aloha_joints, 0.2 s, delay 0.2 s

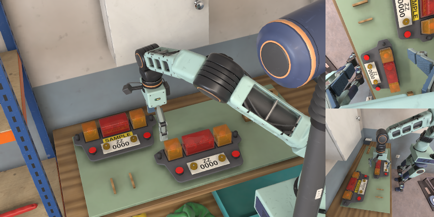R joints -69 48 -52 85 39 66 101, 480 337 216, 1 0 -100, 100 0 1, 138. Torso joints 428. Base. Camera -565 561 1187, 74 -18 -64, -30 -95 -8
[-1.208, 0.832, -0.901, 1.477, 0.678, 1.155, 1.765, 1.00, 0.428, 0.000, 0.000, 0.000]

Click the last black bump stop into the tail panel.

done
